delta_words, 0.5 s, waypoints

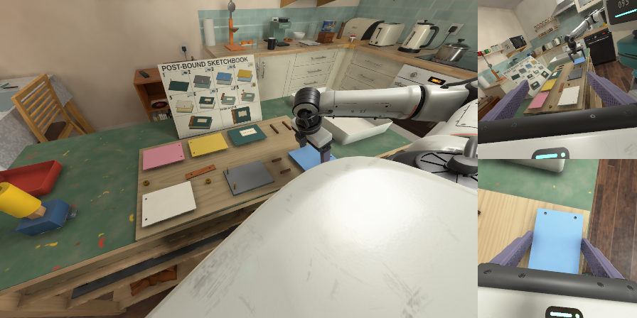R 282 422 433, 43 88 20, 42 0 -91, 105. L -399 209 45, 74 7 67, 63 27 -73, 128. Base. Head -45 46. Camera 460, 0 72 69, 100 0 0

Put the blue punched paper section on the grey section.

R left 22 up 42 away 3 ccw 17 close 10 L right 0 tipaway 0 B500500500 E501500
